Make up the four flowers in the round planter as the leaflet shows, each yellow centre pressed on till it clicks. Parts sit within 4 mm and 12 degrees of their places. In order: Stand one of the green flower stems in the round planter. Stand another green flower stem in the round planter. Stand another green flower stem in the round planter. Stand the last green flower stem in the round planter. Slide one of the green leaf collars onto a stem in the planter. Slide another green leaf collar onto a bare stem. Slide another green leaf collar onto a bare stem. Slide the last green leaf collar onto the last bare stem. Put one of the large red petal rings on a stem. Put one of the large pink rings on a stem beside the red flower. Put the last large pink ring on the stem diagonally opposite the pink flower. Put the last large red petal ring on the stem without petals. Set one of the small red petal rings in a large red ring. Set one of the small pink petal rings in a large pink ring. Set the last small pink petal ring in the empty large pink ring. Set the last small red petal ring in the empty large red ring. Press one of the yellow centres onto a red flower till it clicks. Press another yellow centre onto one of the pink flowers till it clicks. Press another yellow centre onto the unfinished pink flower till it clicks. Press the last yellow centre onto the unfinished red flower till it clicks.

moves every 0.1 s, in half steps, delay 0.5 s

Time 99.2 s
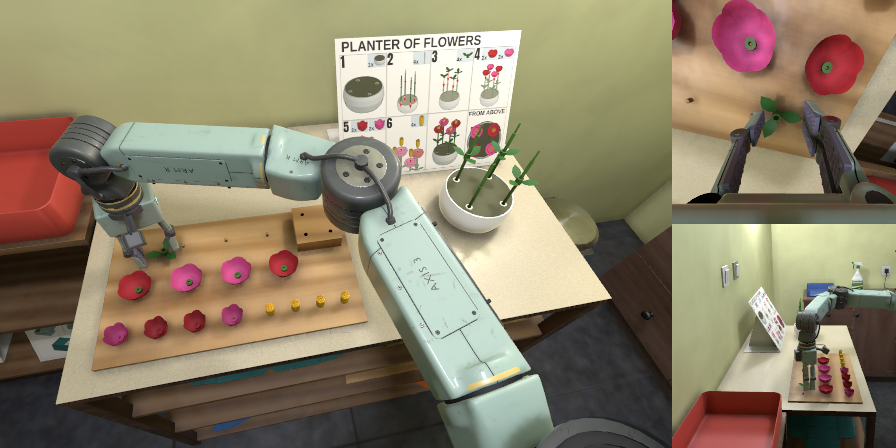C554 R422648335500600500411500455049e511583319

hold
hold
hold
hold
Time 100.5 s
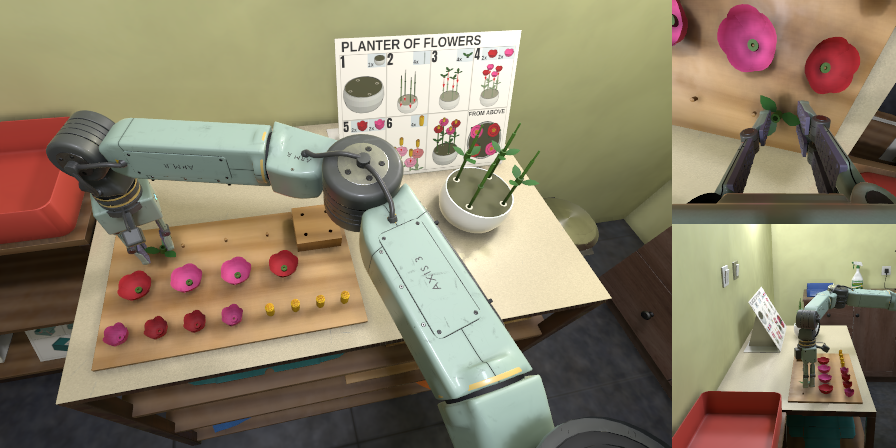C554 R423645335500600500411500455033e512582319

R608462517497508500500
R609464519499508498500
R609464519499508498500
R609464519499508498500
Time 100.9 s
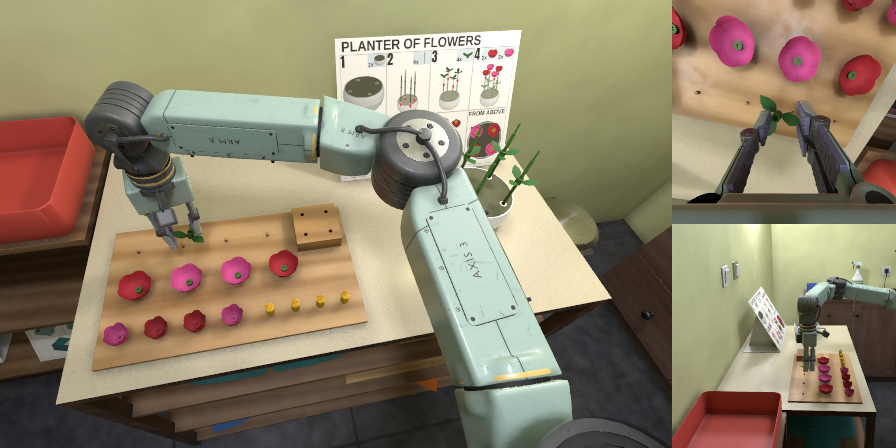C554 R440635338500600501409500460033e527575323

R609464519499508498500
R607464520499506498500
R610462521499508498500
R612462519499508498500
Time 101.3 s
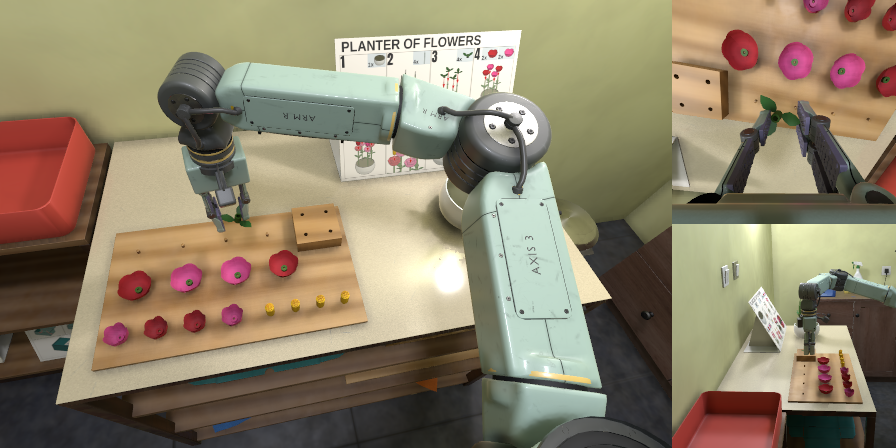C554 R463627342499600501406500465033e549569324

R608464517499508498500
R606466518499508498500
R607464520499508498500
R609464519499508498500
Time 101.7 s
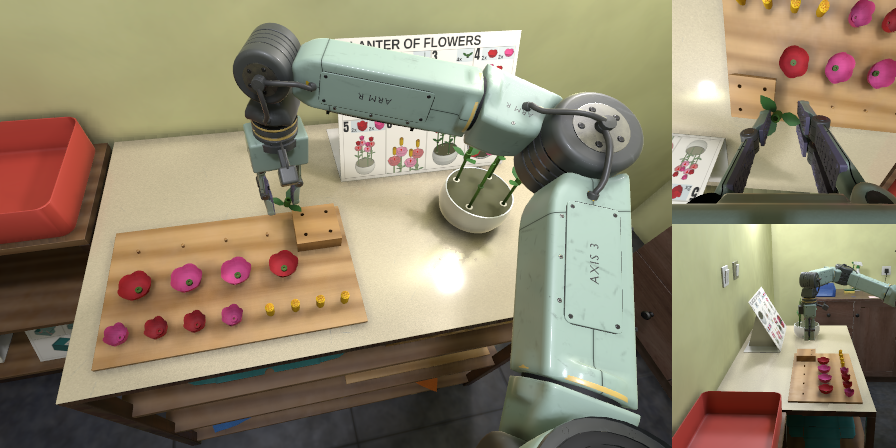C554 R486619346499600501405500470033e570565320

R609464519499508498500e561488452
R607464520499508498500e554488452
R609462519500508500500e550490453
R608464517500508500500
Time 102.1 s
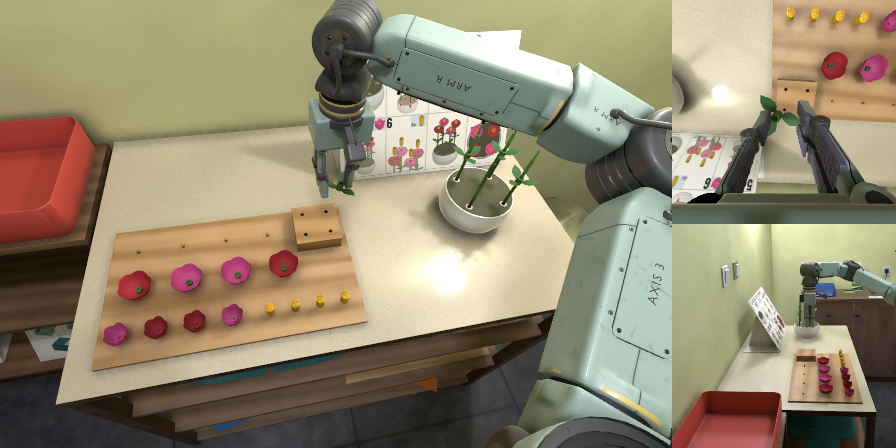C554 R508611350499600501403500476033e588563313

R609464519499508498500
R607466520499508498500
R606466518500508497500
R606468518502508499500
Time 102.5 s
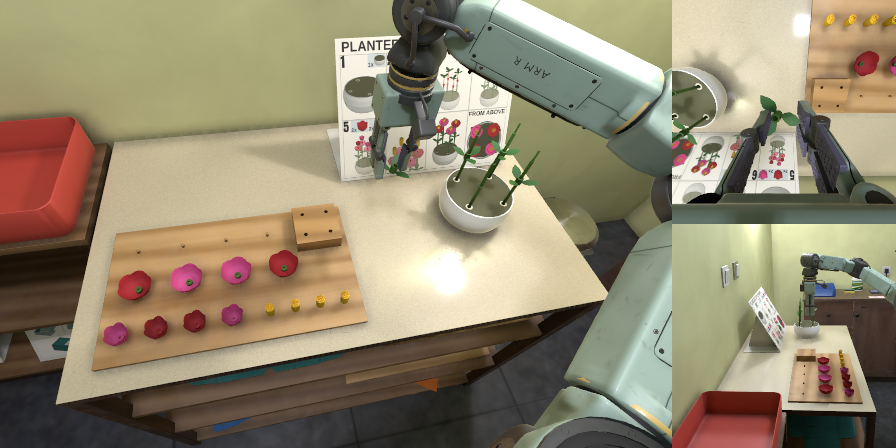C554 R531603354500600500402500481033e601561303

R595474517500508500500
R575484514499508498500
R553492511
R529500506500504497500
